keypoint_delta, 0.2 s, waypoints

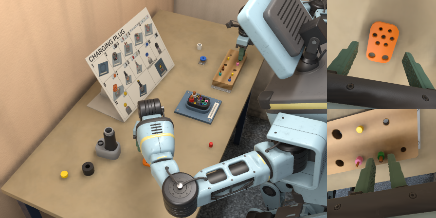R 360 1029 1357, 1 100 0, 41 0 91, 22. L -43 1046 821, 0 100 1, -96 0 26, 76. Base. Camera 1091, 0 71 70, 100 0 0

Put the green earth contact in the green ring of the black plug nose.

R500500500509500520491500480 L500500500501499501500499499 B500501500
